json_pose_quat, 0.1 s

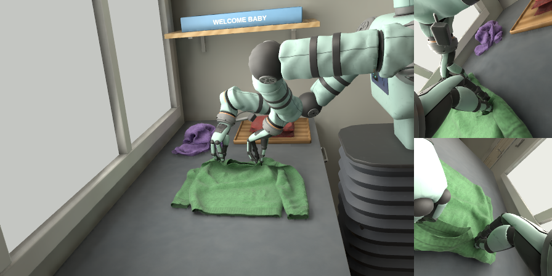R 546 -88 827, 0 1 -100, 50 87 1, 0, tips 13 34 105, 18 39 104, 3 41 106. L 423 -87 827, 0 0 -100, -97 26 0, 0, tips 12 -32 106, 19 -45 106, 1 -44 107. Base. Camera 329 1025 1290, 21 -92 -32, -98 -20 -9
{"right": {"position": [0.546, -0.088, 0.827], "rotation": [0.002, -0.257, -0.966, -0.005], "gripper": 0.000, "thumb": [0.013, 0.034, 0.105], "index": [0.018, 0.039, 0.104], "middle": [0.003, 0.041, 0.106]}, "left": {"position": [0.423, -0.087, 0.827], "rotation": [0.002, -0.609, 0.793, 0.001], "gripper": 0.000, "thumb": [0.012, -0.032, 0.106], "index": [0.019, -0.045, 0.106], "middle": [0.001, -0.044, 0.107]}, "base": [0.000, 0.000, 0.000]}

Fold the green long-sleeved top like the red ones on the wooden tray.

{"right": {"position": [0.546, -0.090, 0.828], "thumb": [0.019, 0.074, 0.078], "index": [0.013, 0.013, 0.087], "middle": [0.005, 0.026, 0.097]}, "left": {"position": [0.424, -0.089, 0.828], "thumb": [0.015, -0.060, 0.095], "index": [0.016, -0.026, 0.098], "middle": [0.004, -0.033, 0.101]}}
